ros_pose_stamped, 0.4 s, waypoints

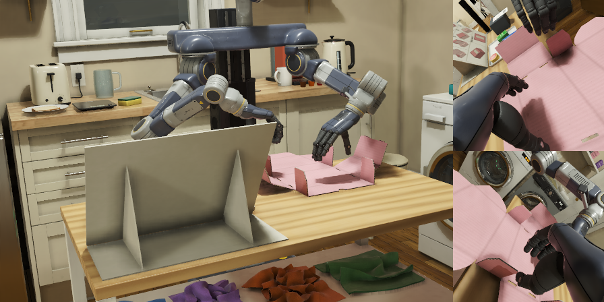R 405 -113 112, 17 20 -96, 2 98 21, 36, tips 15 21 124, 21 72 125, 4 72 125, -12 73 122, -27 75 109. L 528 44 78, -10 -3 -99, 2 100 -3, 96, tips 15 12 123, 21 -104 124, 3 -106 126, -12 -105 122, -28 -103 102. Base. Camera 1920 -873 494, -90 37 -23, 39 92 -5
right_pose: {position: {x: 0.4048, y: -0.1126, z: 0.1118}, orientation: {x: 0.017, y: 0.991, z: 0.103, w: 0.085}}
right_gripper: {position: 0.0363}
right_thumb: {thumb_x: 0.0153, thumb_y: 0.0210, thumb_z: 0.1242}
right_index: {index_x: 0.0208, index_y: 0.0723, index_z: 0.1248}
right_middle: {middle_x: 0.0036, middle_y: 0.0724, middle_z: 0.1249}
right_ring: {ring_x: -0.0124, ring_y: 0.0733, ring_z: 0.1221}
right_little: {little_x: -0.0274, little_y: 0.0749, little_z: 0.1089}
left_pose: {position: {x: 0.5277, y: 0.0440, z: 0.0783}, orientation: {x: -0.009, y: -0.999, z: 0.016, w: 0.049}}
left_gripper: {position: 0.0960}
left_thumb: {thumb_x: 0.0155, thumb_y: 0.0120, thumb_z: 0.1227}
left_index: {index_x: 0.0207, index_y: -0.1040, index_z: 0.1244}
left_middle: {middle_x: 0.0034, middle_y: -0.1064, middle_z: 0.1257}
left_ring: {ring_x: -0.0124, ring_y: -0.1047, ring_z: 0.1218}
left_little: {little_x: -0.0277, little_y: -0.1034, little_z: 0.1024}
base: {forward: 0.0000, left: 0.0000, turn_left: 0.000}

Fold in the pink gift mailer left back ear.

right_pose: {position: {x: 0.3992, y: -0.1099, z: 0.0625}, orientation: {x: 0.017, y: 0.991, z: 0.102, w: 0.088}}
right_gripper: {position: 0.0367}
right_thumb: {thumb_x: 0.0152, thumb_y: 0.0211, thumb_z: 0.1242}
right_index: {index_x: 0.0208, index_y: 0.0721, index_z: 0.1248}
right_middle: {middle_x: 0.0037, middle_y: 0.0719, middle_z: 0.1249}
right_little: {little_x: -0.0280, little_y: 0.0745, little_z: 0.1091}
left_pose: {position: {x: 0.5326, y: 0.0367, z: 0.0095}, orientation: {x: -0.009, y: -0.998, z: 0.012, w: 0.053}}
left_thumb: {thumb_x: 0.0156, thumb_y: 0.0126, thumb_z: 0.1225}
left_index: {index_x: 0.0206, index_y: -0.1054, index_z: 0.1238}
left_middle: {middle_x: 0.0035, middle_y: -0.1064, middle_z: 0.1251}
left_ring: {ring_x: -0.0125, ring_y: -0.1062, ring_z: 0.1218}
left_little: {little_x: -0.0278, little_y: -0.1034, little_z: 0.1023}
base: {forward: 0.0000, left: -0.0001, turn_left: 0.000}
